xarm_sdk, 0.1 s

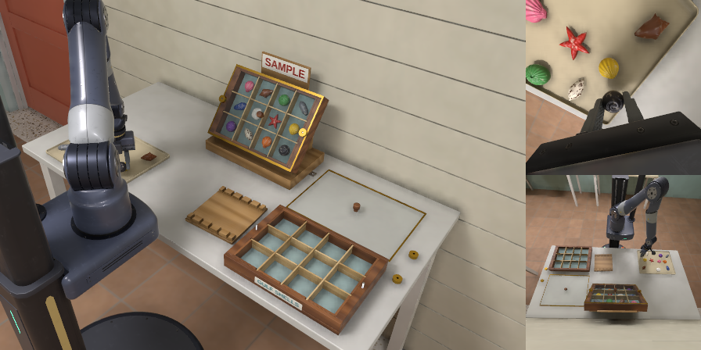R 319 270 853, 0 1 -100, 77 -64 0, 36. Base. Camera -460 -880 1840, 64 47 -61, 61 -79 3
arm.set_servo_cartesian([319.0, 269.7, 852.6, -179.7, -0.4, 50.5])
arm.set_gripper_position(276)
base.move(0.0, 0.0, 0.0)

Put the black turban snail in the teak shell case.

arm.set_servo_cartesian([318.4, 241.9, 885.1, -179.8, -0.3, 50.0])
arm.set_gripper_position(246)
base.move(0.1, 0.0, 0.0)
